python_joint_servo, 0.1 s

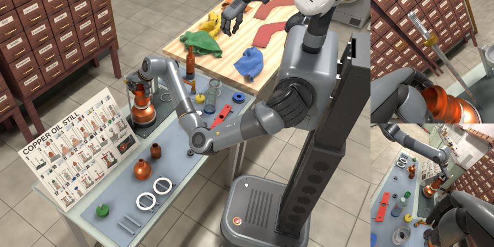R joints 51 145 -44 144 156 -42 -43, 365 -296 1119, 0 0 -100, 67 74 0, 9, tips 17 34 123, 25 60 124, 6 59 125, -13 40 67. L joints 46 22 -39 88 27 -76 34, 672 34 965, 1 1 -100, -96 29 -1, 51, tips 17 -9 123, 26 -79 124, 6 -74 125, -13 -42 57. Torso joints 686. Base. Camera 141 992 1956, 22 -63 -74, -95 -32 0
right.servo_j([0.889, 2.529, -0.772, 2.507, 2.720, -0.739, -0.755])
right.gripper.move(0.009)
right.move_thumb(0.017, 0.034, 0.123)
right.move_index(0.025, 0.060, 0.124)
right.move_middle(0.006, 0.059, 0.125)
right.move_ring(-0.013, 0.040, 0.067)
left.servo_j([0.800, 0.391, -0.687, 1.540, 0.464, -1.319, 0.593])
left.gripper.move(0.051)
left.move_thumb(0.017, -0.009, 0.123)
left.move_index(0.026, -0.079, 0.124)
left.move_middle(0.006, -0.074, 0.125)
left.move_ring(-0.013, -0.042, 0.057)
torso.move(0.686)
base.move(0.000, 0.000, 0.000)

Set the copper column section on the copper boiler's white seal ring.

right.servo_j([0.890, 2.531, -0.773, 2.508, 2.721, -0.739, -0.757])
right.move_thumb(0.017, 0.033, 0.123)
right.move_index(0.025, 0.060, 0.125)
right.move_ring(-0.013, 0.040, 0.066)
left.servo_j([0.791, 0.394, -0.721, 1.552, 0.402, -1.307, 0.608])
left.gripper.move(0.037)
left.move_thumb(0.017, -0.028, 0.122)
left.move_index(0.026, -0.068, 0.123)
left.move_middle(0.006, -0.061, 0.121)
left.move_ring(-0.013, -0.041, 0.058)
